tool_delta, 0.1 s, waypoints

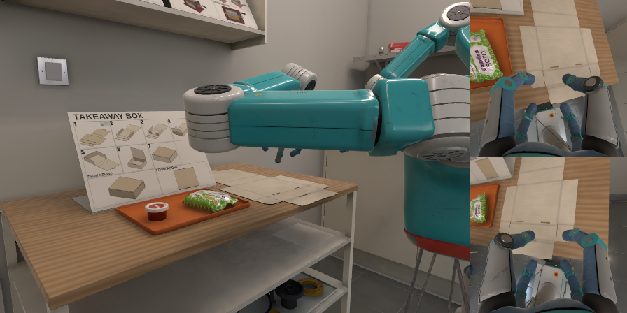R 326 115 1000, -56 81 19, 83 56 4, 60, tips 0 -37 123, 37 0 123, 0 37 123, -37 0 123. L 121 115 834, -9 81 58, 20 -56 80, 60, tips 0 37 123, 36 0 123, 0 -36 123, -36 0 123. Base. Camera 275, 0 16 99, 100 0 0

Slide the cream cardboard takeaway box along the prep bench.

R500501500499500499501t500500499i500500500m500500500r499500500 L500500500500500501501t500499500i501500500m500499500r499500500 B500500500
